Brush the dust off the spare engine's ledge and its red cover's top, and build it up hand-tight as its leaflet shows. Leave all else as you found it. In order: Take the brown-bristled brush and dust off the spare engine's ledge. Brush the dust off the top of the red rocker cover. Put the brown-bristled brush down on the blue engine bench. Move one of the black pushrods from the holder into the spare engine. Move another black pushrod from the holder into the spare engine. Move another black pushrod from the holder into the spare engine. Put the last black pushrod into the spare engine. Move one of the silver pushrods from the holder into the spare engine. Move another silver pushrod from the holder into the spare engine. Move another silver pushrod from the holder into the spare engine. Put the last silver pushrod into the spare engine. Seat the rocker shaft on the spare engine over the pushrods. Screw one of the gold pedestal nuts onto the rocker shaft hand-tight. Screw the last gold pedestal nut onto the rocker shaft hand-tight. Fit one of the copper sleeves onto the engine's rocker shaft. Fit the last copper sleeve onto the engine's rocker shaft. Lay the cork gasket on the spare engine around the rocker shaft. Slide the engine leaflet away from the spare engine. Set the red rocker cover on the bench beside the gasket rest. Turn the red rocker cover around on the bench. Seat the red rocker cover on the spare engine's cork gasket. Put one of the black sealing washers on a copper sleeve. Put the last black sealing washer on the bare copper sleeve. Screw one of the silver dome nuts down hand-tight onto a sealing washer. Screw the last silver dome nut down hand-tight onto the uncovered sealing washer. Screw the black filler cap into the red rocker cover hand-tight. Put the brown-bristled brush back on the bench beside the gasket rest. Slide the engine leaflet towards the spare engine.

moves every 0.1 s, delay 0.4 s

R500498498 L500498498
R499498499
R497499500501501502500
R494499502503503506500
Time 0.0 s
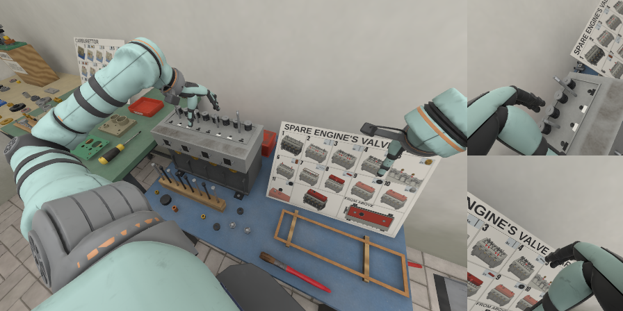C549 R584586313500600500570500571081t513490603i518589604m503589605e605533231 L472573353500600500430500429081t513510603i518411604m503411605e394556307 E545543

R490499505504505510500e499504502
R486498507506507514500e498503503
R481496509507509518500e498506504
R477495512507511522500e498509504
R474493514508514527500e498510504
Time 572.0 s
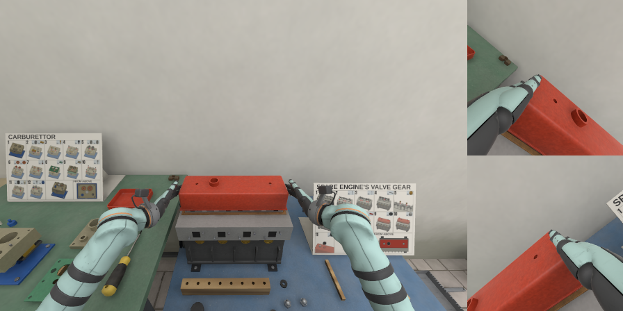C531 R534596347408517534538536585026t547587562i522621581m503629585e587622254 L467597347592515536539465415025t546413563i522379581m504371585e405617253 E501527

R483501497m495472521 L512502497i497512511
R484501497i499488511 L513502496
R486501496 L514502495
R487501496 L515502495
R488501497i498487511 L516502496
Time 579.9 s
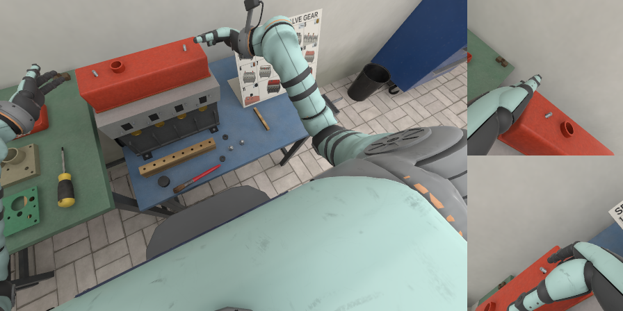C567 R482574360402514483490539591055t522496605i513590603m505537565e571602303 L411575326573512567566461435025t546413563i522380581m504371586e392596216 E475563

R514512481512488495500t499516491i500486494 L492488488496508515500
R516517475515485494500t500514487i500485487 L490486483495511519500
R514521473516483493500t500511490i500489488e520502485 L489486481493511521500
R511523472517482492500t500505494i501491492e515502486 L488487481493512522500
R508525471517481492500t500503498i500497498e513502487 L487489481493512523500
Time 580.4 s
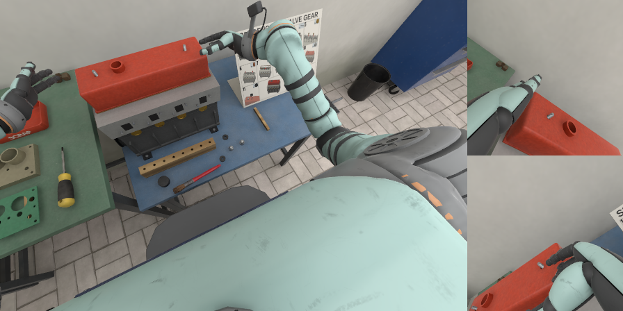C567 R485577357404518478484533593049t513499603i513582605m506537563e574602302 L410573324574521563566466434025t546413563i522380581m504371586e389593215 E475563

R505526471517481491500t500503499i500497499e510501489 L486490481493512523500
R503527472517482491500t500504499e507502490 L487491481493512522500
R501528472517482492500t500501500i500499500e504502491 L487492481493512522500
R500529473517481492500t500501500i500498500e502503492 L487493481493512522500
R500530476517481492500t500499500i500499500 L487493482493512522500
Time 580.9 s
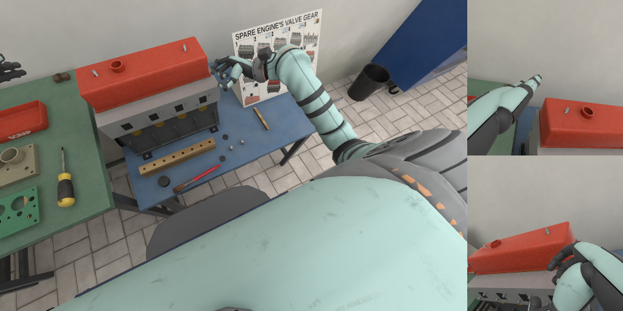C567 R491591341420542458457507590028t513512591i513566592m506537562e584603293 L403569313569559542561484422025t546413563i522380581m504371586e376573210 E475563

R500532479517482492500t500501500i500497500 L487493482494512522500
R501534482517482492500t500500501i500501500 L487494482494512523500e497482496
R501535485517482492500t500500501i500501500 L487495482493511523500e498484497
R501537488517483491500t500499500 L488495481493511522500e498483493
R501537489517483491500t500500499 L489495481493511520500e499484492
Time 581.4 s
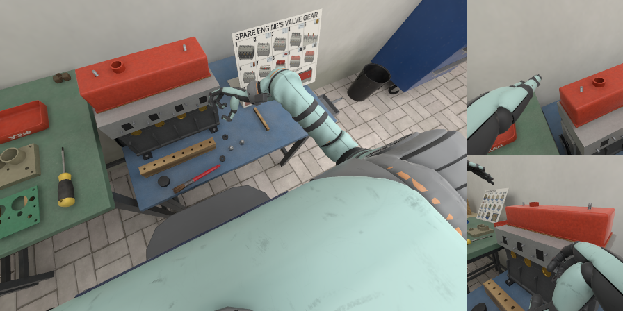C567 R492609327445568453428489569024t513514590i513564591m506537562e587605288 L394566303544587519546496411025t546413563i522380581m504371586e371558207 E475563

R502538490517482492500 L491496483494509517500e500488494
R502538492517482492500 L495496488497506512500
R502538492518482492500 L498498494498503505500
R502538493518483492500e490506495
R501540494517483491500e489507494
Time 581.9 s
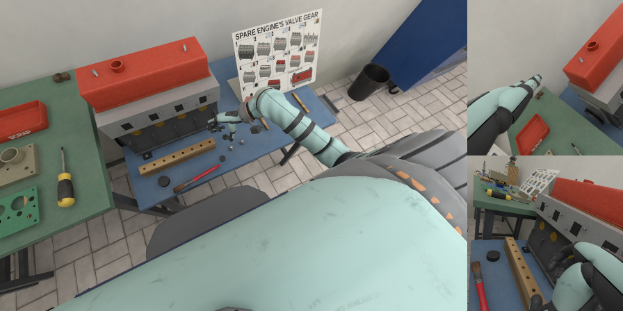C567 R493631320472589465408485536025t513514590i513565591m506537562e585607285 L386565292507600502526500403025t546413563i522380581m504371586e370549202 E475563

R501537494515484492500e490506495
R501529495512488495500
R501520497508493497500
R501509498
hold
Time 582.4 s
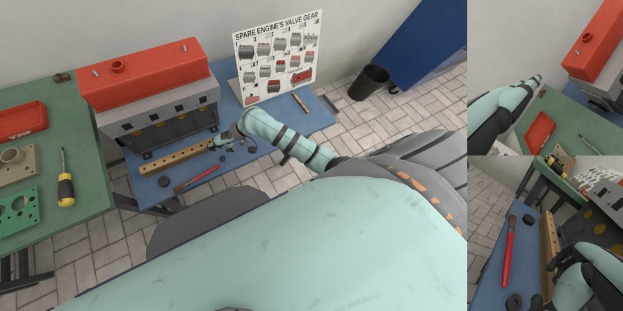C567 R494654317495599490400494499024t513514590i513565591m506537562e580610283 L384564290500600499522499402025t546413563i522380581m504371586e370546201 E475563

R501498500500500500500
hold
R501502500
R502511500501500499500
R502517500
R502515500
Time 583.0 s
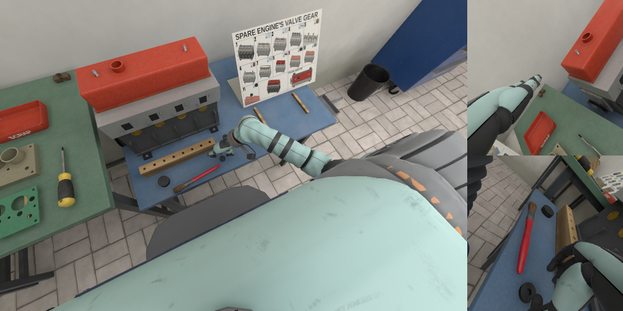C567 R494662317499600500401499489024t513514590i513565591m506537562e578611282 L384564290500600499522499402025t546413563i522380581m504371586e370546201 E475563

R502510500
R501504500500501500500
hold
R501499499
hold
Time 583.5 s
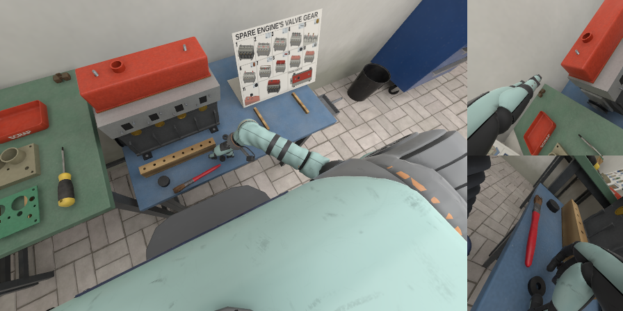C567 R495668317500600500401500489024t513514590i513565591m506537562e576612281 L384564290500600499522499402025t546413563i522380581m504371586e370546201 E475563

hold
R501501500
R501502500
R500502500
Rt500504500i500496500
R501501499i500496501
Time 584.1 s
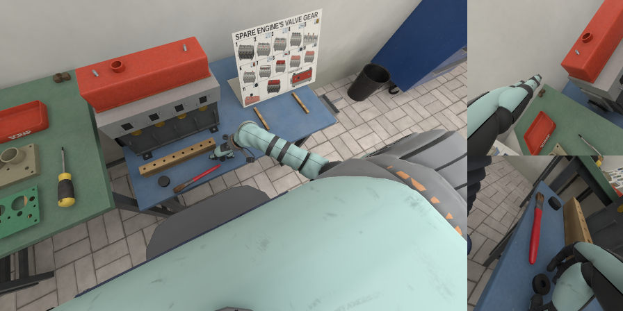C567 R495670317500600500401500490024t513514590i513565591m506537562e576612280 L384564290500600499522499402025t546413563i522380581m504371586e370546201 E475563

Rt501504500
Ri501496501
Ri501496501
Rt500502501i500496501
Rt500503500i500496500
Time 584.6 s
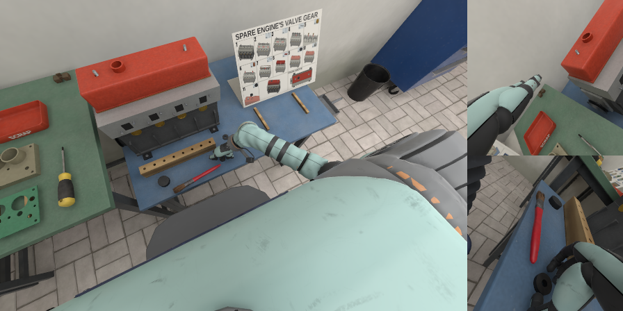C567 R495671317500600500401500490021t513517590i514563591m506537562e575612281 L384564290500600499522499402025t546413563i522380581m504371586e370546201 E475563

Rt500503500i500496500
Rt500503500i500496501
R502501500t500503500i500496501
R502502500i500496501
Rt500501499i500498499
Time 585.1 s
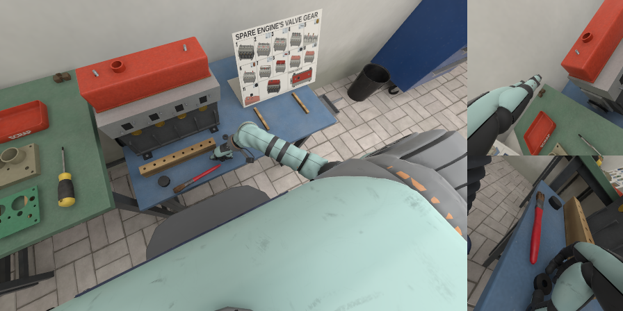C567 R495671317500600500401500490016t514519591i514559591m506537562e575612281 L384564290500600499522499402025t546413563i522380581m504371586e370546201 E475563

Rt501504498i501495498m500500497
Rt501508497i501492497
Ri501493498
Rt501508498i502491498m500500497
R501502500
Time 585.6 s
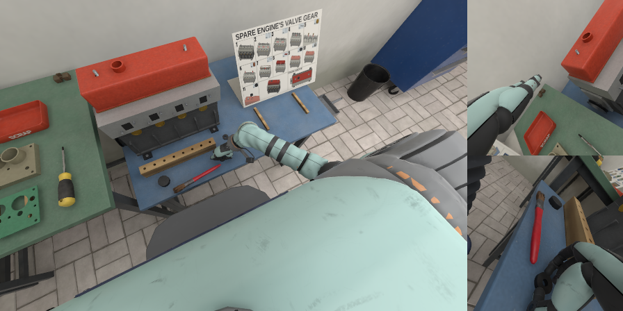C567 R495671317500600500401500490012t514522590i515556591m506537562e576612281 L384564290500600499522499402025t546413563i522380581m504371586e370547201 E475563

Rm500500497
hold
R502503499t500509497m500500497
hold
E505497
Rm500501498 E525483
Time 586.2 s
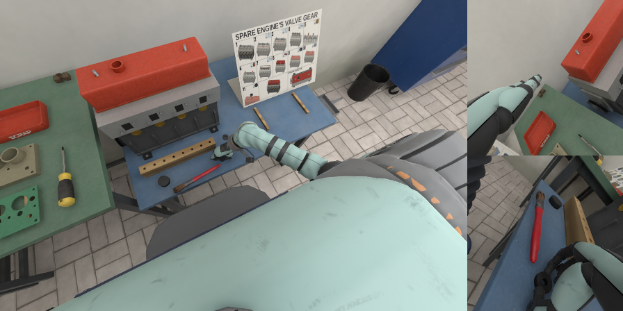C567 R495671317500600500401500490011t515523590i516555591m506537557e575612281 L384564290500600499522499402025t546413563i522380581m504371586e370547201 E475563

E557462
E589440
E610425
E615422
E601432
E572452
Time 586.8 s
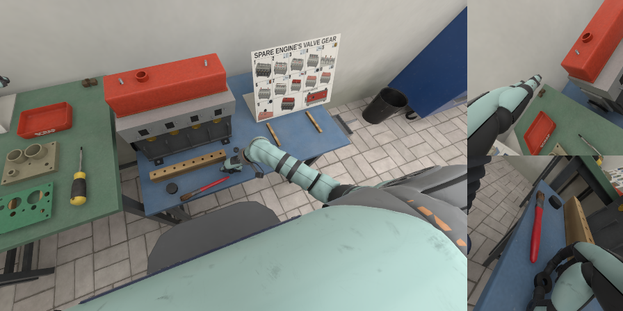C561 R507672315500600500400500504011t515523590i516555591m506538553e582614267 L394566304500600499508499400025t546413563i522380581m504371586e367548218 E483557

hold
hold
hold
hold
hold
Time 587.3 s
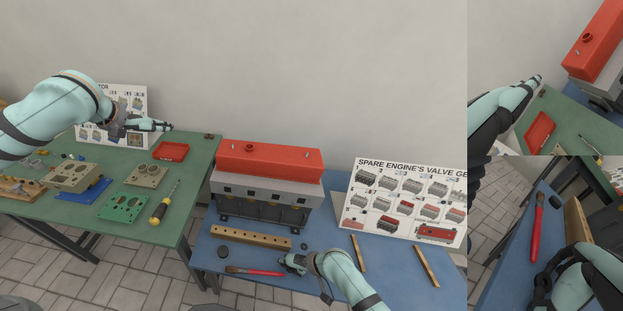C541 R550681294500600500416500554011t515523590i516555591m506538553e590622215 L446574342500600500456499410025t546413563i522380581m504371586e380556281 E514537

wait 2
R501497498
R501489498
R500476500
R500464501
R500455505
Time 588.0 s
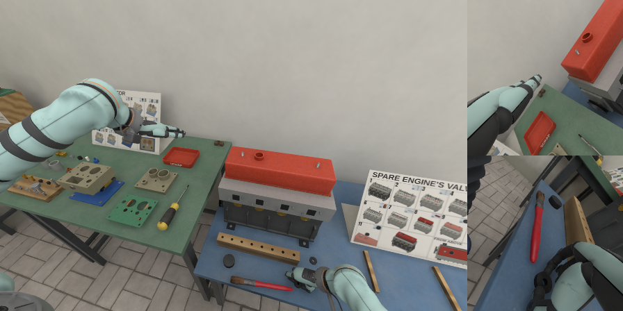C540 R552681292500600500418500557011t514523590i516555591m506538553e589623212 L450575343499600500453499412025t546413563i522380581m504371586e382557285 E516535

R500450509e514492514
R499449511500501500500e512492519
R498449514500504500500e512490523
R497449516500506501500e510489527
R495450516500507501500e509488530
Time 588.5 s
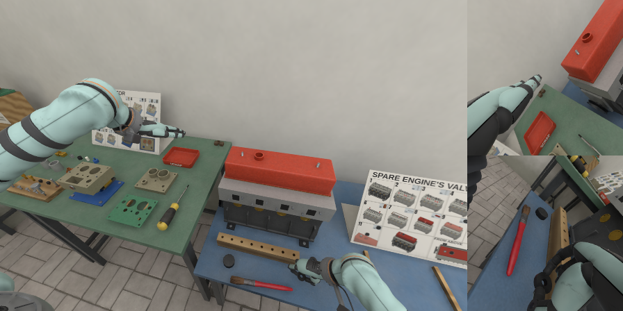C540 R552663294501600500418500557011t514523591i516555592m506538553e595620213 L450575343499600500453499412025t546413563i522380581m504371586e382557285 E516535

R493451518500507500500e507486535
R490452520500507500500t502508497i500491496e504484539
R487453521500507501500e500481541
R485454523500508501500e497479543
R483457525500508500500e493477544
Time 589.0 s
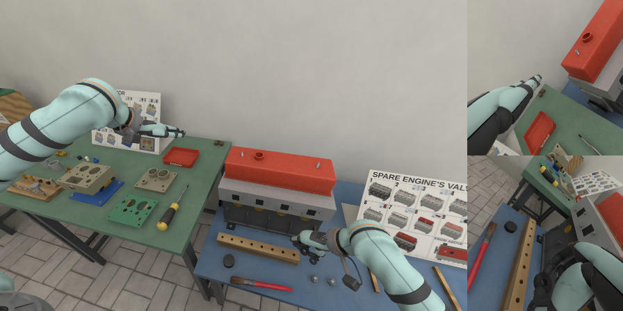C540 R550635302501600501424500565011t514523591i516555592m506538553e601614226 L450574343499600500453499412025t546413563i522380581m504371586e381557285 E516535

R481459526500507500500e489476544
R479462528500507500500
R478465531501508500500
R476469533501508501500
R474473536501508501500
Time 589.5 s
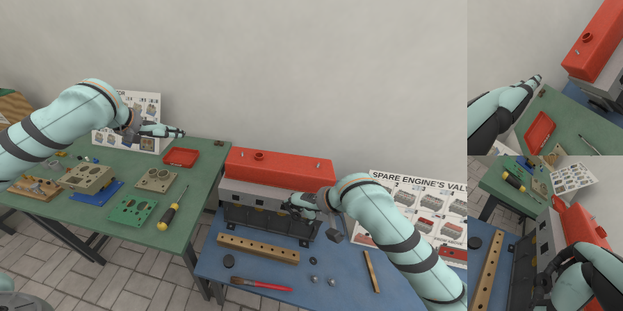C540 R542611316501600500434501575011t515523591i515554591m506538553e601603249 L450575343499600500453499412025t546413563i522380581m504371586e381557285 E516535

R473480538501508500500
R472486540501508500500e462481526
R472492541501507500500e461481522
R472499542502507500500e468472520
R472504541502505501500e472466518
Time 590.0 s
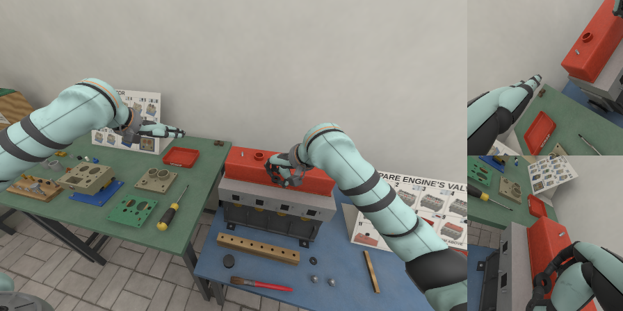C540 R528594335501600499446501584011t515523591i515554591m506538553e589588271 L450575343499600500453499412025t546413563i522380581m504371586e381557284 E516535

R474506540502503501500e465470514
R481507532e464480508
R487506521
R494504509
R499501501
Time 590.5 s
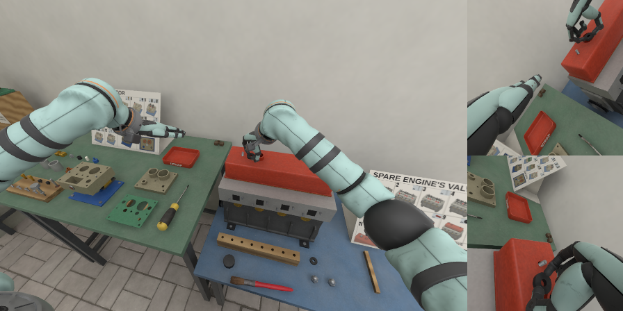C540 R512592359500600498456502590011t515523591i515554592m506538553e570572284 L450575343499600500453499412025t546413563i522380581m504371586e382556284 E516535

R502500499
hold
hold
R502501499501500500500
R503504499
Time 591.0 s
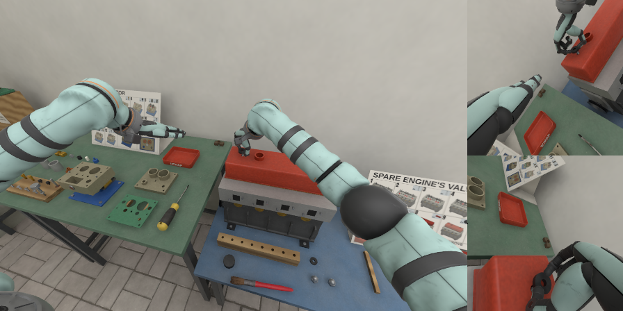C540 R506595367500600500457501590011t516523591i515554592m506538553e558565287 L450575343499600500453499412025t546413563i522380581m504371586e382556284 E516535

R503505498
R502506498
R501503499t499509496i502491495
hold
hold
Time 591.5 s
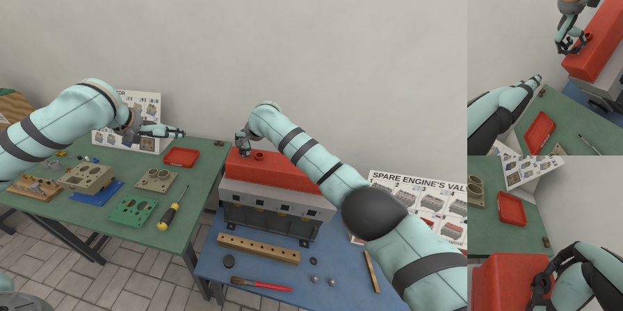C540 R507596368500600501457499590011t516523591i515555592m506538553e559566287 L450575343500600500453499412025t546413563i522380581m504371586e382557285 E516535

E498501
E482511
E452528
E418548
E392563
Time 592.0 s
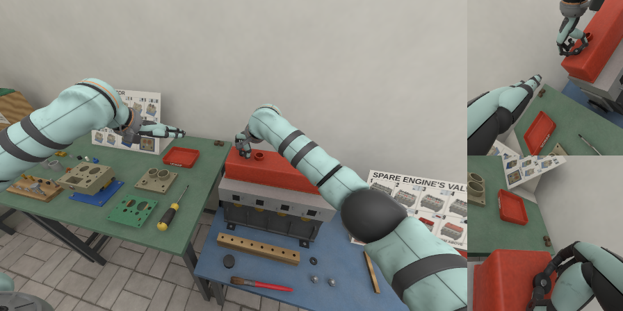C540 R507598367500600501457500590011t515523591i515555591m506538553e559567286 L450575343500600500453499412025t546413563i522380581m504371586e382557284 E516535

E381570
E389565
E413551
E448531
hold
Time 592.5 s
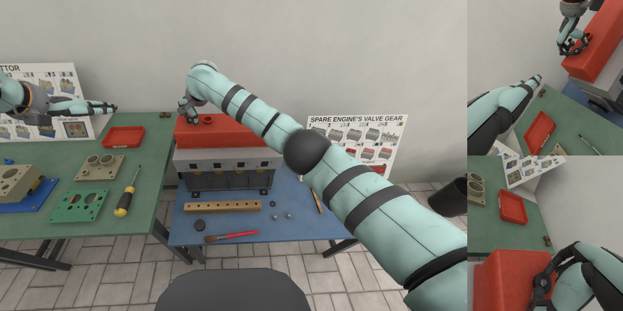C552 R456593363500600501428500569011t515523591i515555591m506538553e533562306 L411569320500600499488499401025t546413563i522380581m504371586e368551241 E495548

hold
hold
hold
hold
hold
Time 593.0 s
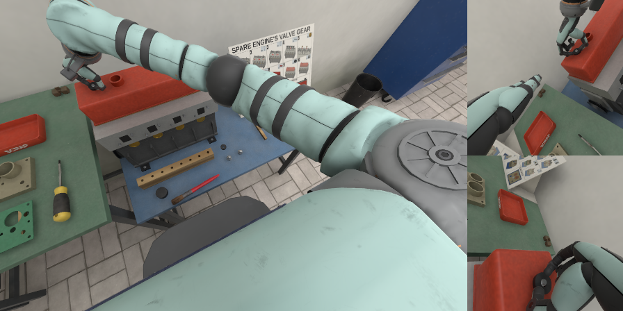C564 R409589342500600501408500538011t515523591i515555591m506538553e502557316 L383565286500600499524499403025t546413563i522380581m504371586e371547196 E473560

R502501500
R502504499t499506498i501493497
R502503499t500502499i500498499
Rt500499500i500501500
R501500500t500498500i500501500
Rt500497500i500502500
Rt500497500i500502500
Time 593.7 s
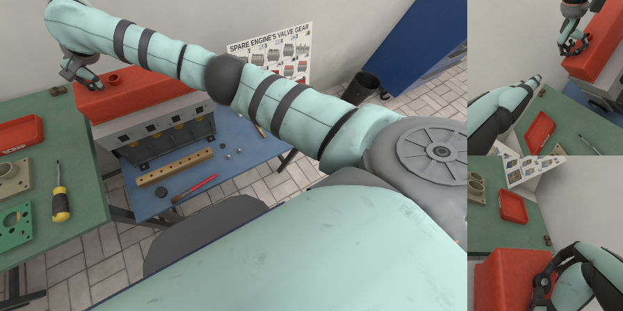C564 R409590342500600501408500538011t515523591i515555591m506538553e501558316 L383565285500600499525499403025t546413563i522380581m504371586e372547196 E473560

Rt499494501i499507500m500500501
Rt499493501i499510500m500499505
Rt498494500i498510500m500498506
Rt499495500i498508500m500499506
R502497499m500500505
R502486499t500500499i500502500
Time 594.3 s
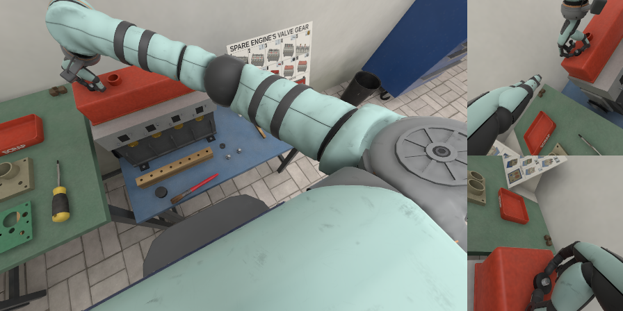C564 R408590342500600501407500538017t515519591i515558591m506538553e501558316 L383565285500600499525499403025t546413563i522380581m504371586e372547196 E473560

R504473499t500505499i500495499
R516469497500505500500t500509498i501490498m500500498
R529473495500510500500t500501500i500497500m500500501
R542487494500513500500t500501500i500499500m499500500
R549502491499515500500t500496501i499503501m500500502
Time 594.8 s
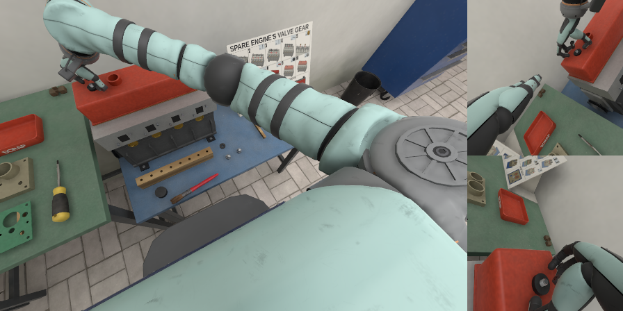C564 R409588342500600501407500538028t513512591i513569591m506536561e501557316 L383565285500600499525499403025t546413563i522380581m504371586e372547196 E473560

R550513488499515500500i500501501m500500501
R548519485499515499500e535523509
R547520482499516499500
R547519481499515499500
R547518482499515499500
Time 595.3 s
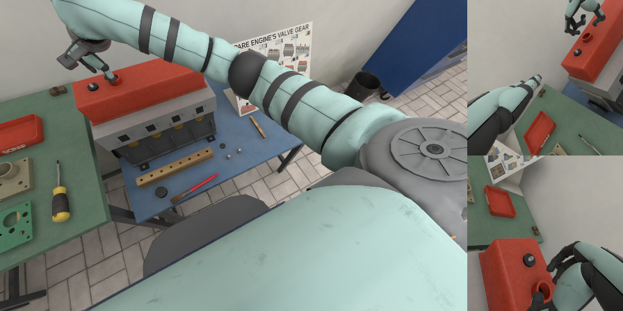C564 R425579339499600501416498555021t513516590i514564591m505537562e515562325 L383565285500600499525499403025t546413563i522380581m504371586e372547196 E473560

R548519484499516499500
R548521486499516498500
R547523488499515498500
R545527492499515499500
R542532497499515499500
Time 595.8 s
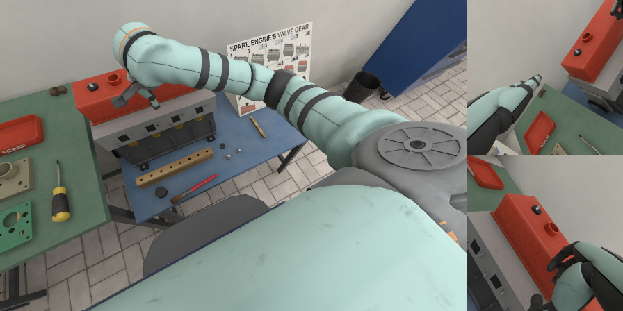C564 R451590330498600501436498577024t513514590i514564592m505536562e534575328 L383565285500600499525499403025t546413563i522380581m504371586e371547196 E473560

R538537502499516499500
R533540506500516499500
R527542510500515499500
R523545514500515500500
R519546516500515500500
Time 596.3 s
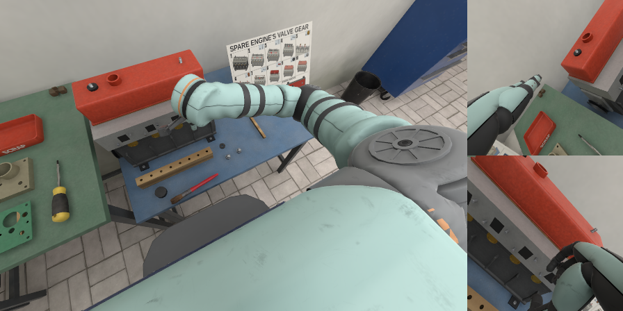C564 R475604325499600501461499592024t513514590i514564592m505537562e553584325 L383565285500600499525499403025t546413563i522380581m504371586e371547196 E473560

R516546517500515500500
R512546517500514500500e502508493
R510547517500513500500e497506495
R508547517501510500500e495506495
R506545515501507501500e492506496
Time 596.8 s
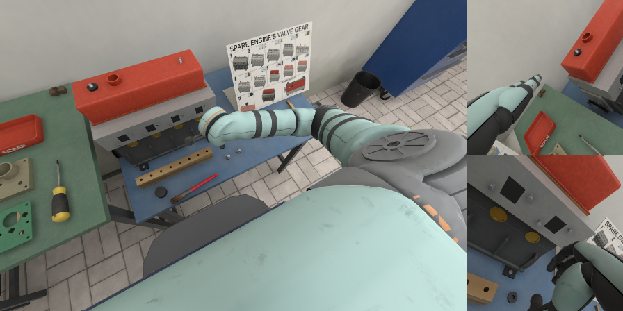C564 R489629331499600500490500599024t513514590i514564592m505537562e567592317 L383565285500600499525499403025t546413563i522380581m504371586e371547196 E473560

R504536510500504501500e493505497
R502524506e494503498
R501512502e496501500
hold
hold
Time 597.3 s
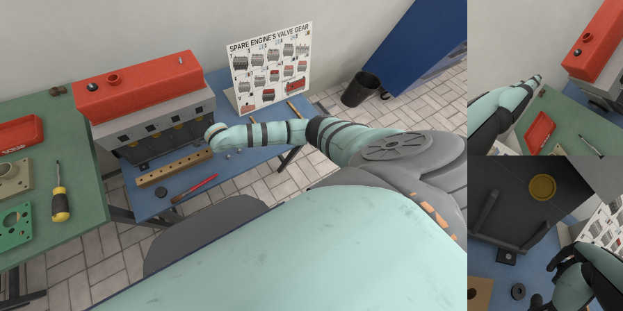C564 R495656341500600500511500599024t513514590i514564592m505536562e565596313 L383565285500600499525499403025t546413563i522380581m504371586e371547196 E473560

hold
R501507500
R501516500
R500515499
R500511499
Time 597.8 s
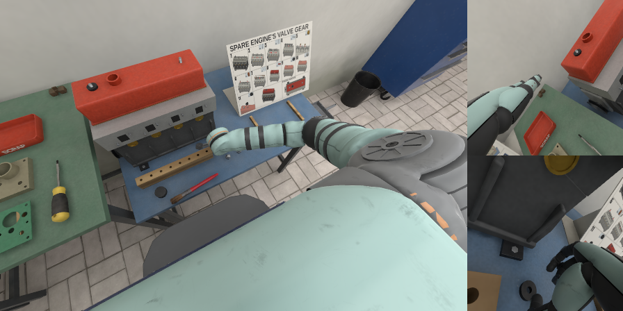C564 R495663342500600500512500599024t513514590i514564592m505536562e564597313 L383565285500600499525499403025t546413563i522380581m504371586e371547196 E473560

R501505499
R501500499
hold
hold
R501499500
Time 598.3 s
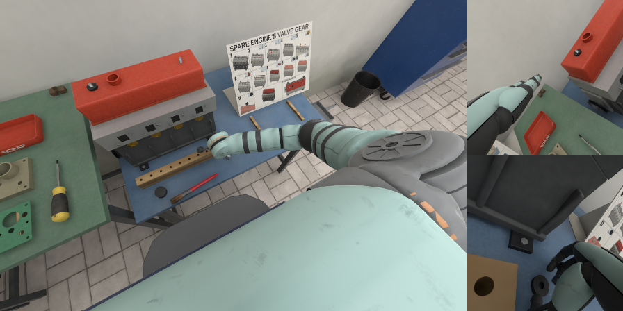C564 R495670342500600500512500599024t513514590i514564592m505536562e562599311 L383565285500600499525499403025t546413563i522380581m504371586e371547196 E473560

R501500500
R501501500
R501501499
R501500499t501505500i501495500
hold
Ri500495500
Rt500502500i500495500
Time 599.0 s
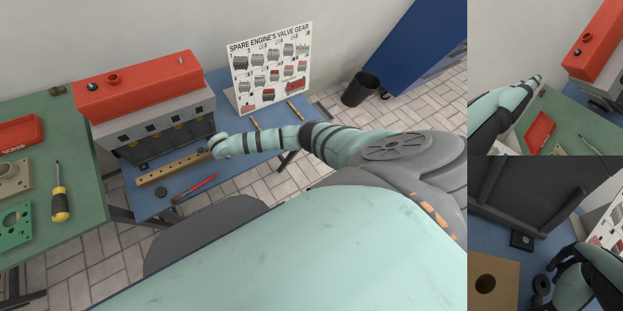C564 R495671342500600500512500599024t513514590i514564592m505536562e562599311 L383565285500600499525499403025t546413563i522380581m504371586e371547196 E473560

Ri500495500
Rt500502500i501495500
Rt500503500i500495500
Rt501504500i501495500
Rt500500499i500499499
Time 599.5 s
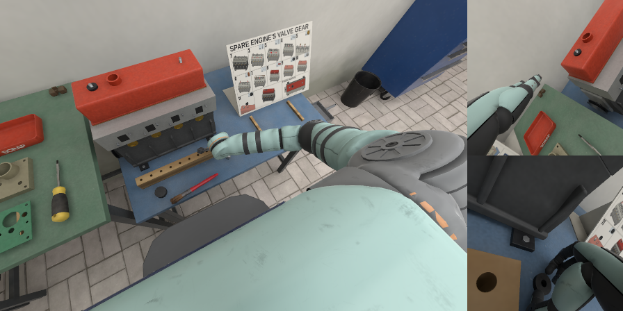C564 R495671342500600500512500599016t514519591i514558592m505536562e562599311 L383565285500600499525499403025t546413563i522380581m504371586e371547196 E473560

R501500500t500504498i501496497m500500498
Rt500507497i501493496m500500497
R500500499t500509497i501492496
Rt501509497i502490496m500500497
Rm500500497
R501501500
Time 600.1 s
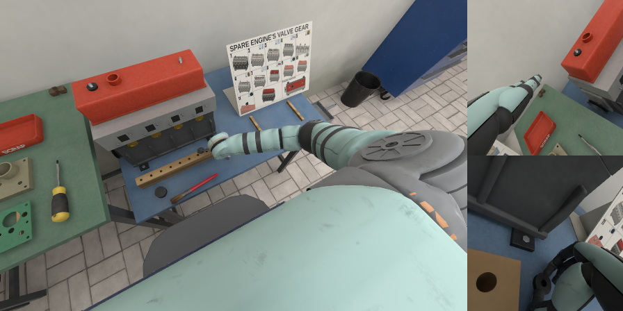C564 R495671342500600500512500599012t514521590i515554591m505537562e562599311 L383565285500600499525499403025t546413563i522380581m504371586e371547196 E473560

Rm500500497
hold
R501500500
Ri501490496m500500498
hold
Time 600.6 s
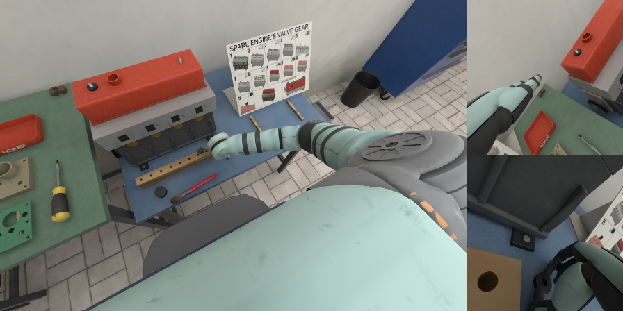C564 R495671342499600500512500599011t514522590i515554591m505537557e561599311 L383565285500600499525499403025t546413563i522380581m504371586e371547196 E473560

hold
Rm500501498 E505491
E517467
E532437
E543416
E544415
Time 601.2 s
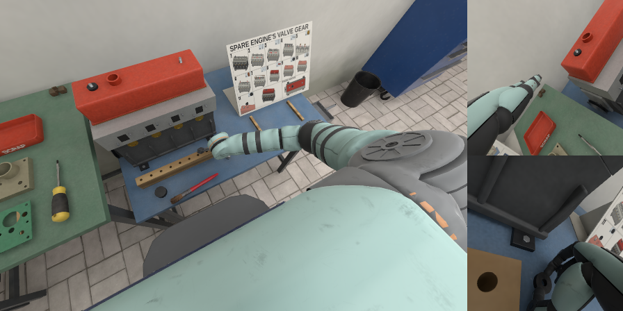C564 R495671342499600500512500599011t514522591i515554591m505537554e562599311 L383565285500600499525499403025t546413563i522380581m504371586e371547196 E473560

E533436
hold
hold
hold
hold
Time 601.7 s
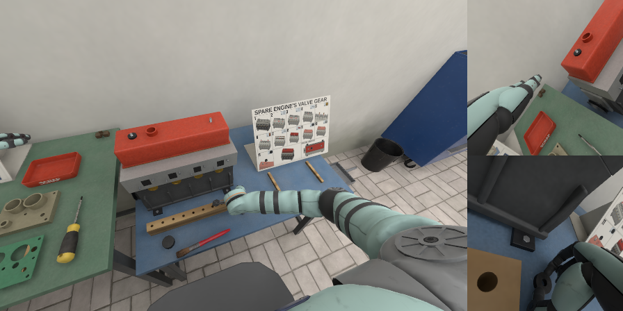C546 R513678336499600500528500596011t514522591i515554591m505538552e574606295 L393572298500600499509499400025t546413563i522380581m504371586e368554212 E482542

hold
hold
R501499499
R501494499
R501487500
R502474500500499500500
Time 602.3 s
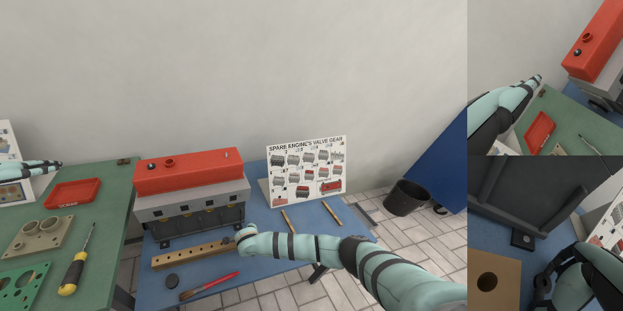C539 R520681333499600500534500594011t514522591i515554591m505538552e578609288 L398575303500600499503499400025t546413563i522380581m504371586e367557218 E486535

R504463500500498499500e514490505
R506454501500495500500e518484508
R508448503500493500500e522480509
R510447504500492500500e521477510
R510447505500491499500e521475510
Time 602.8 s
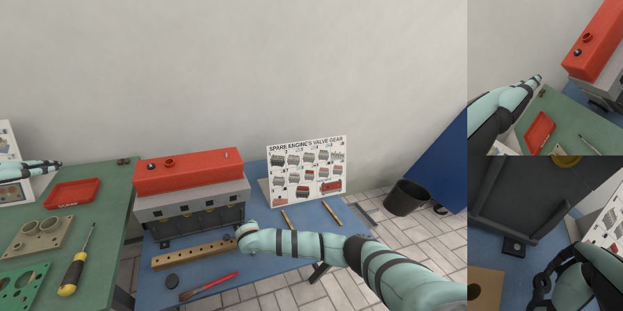C539 R521673333500600500533500594011t515522591i515554591m505538552e581607288 L398575303500600499503499400025t546413563i522380581m504371586e367557218 E486535

R510446506500491499500e519472511
R509446507500491500500e517470511
R507446508500491500500e514469511
R506446510499491500500
R503446513499491500500
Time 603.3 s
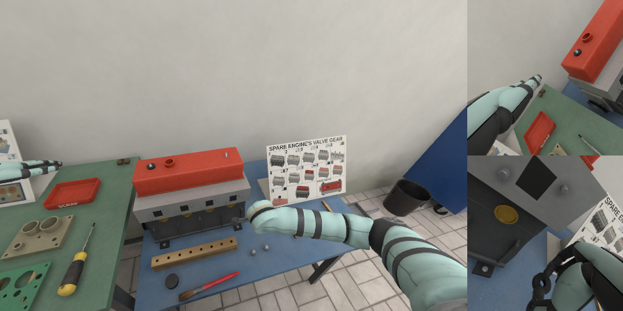C539 R525644336500600501519499598011t515522591i515554591m505538552e592596293 L398575303500600499503499400025t546413563i522380581m504371586e367557218 E486535

R498448516500491500500
R492452521500492500500
R486455526500492500500
R479460528500491500500
R474464529500491500500
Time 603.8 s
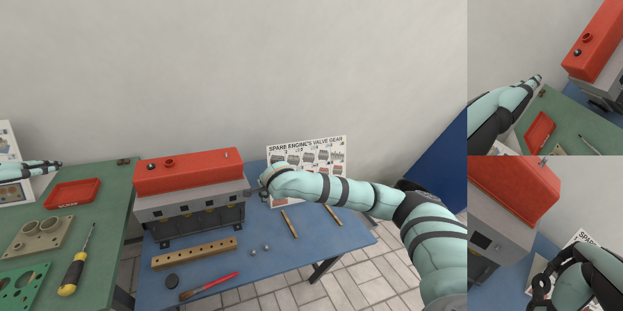C539 R527615342500600501502499600011t515522591i515553591m505538552e600579299 L398575303500600499503499400025t546413563i522380581m504371586e367557218 E486535

R469467529501491500500
R466472527501492500500
R461487523501493500500t499509495
R459503518501494501500
R470513511501496501500
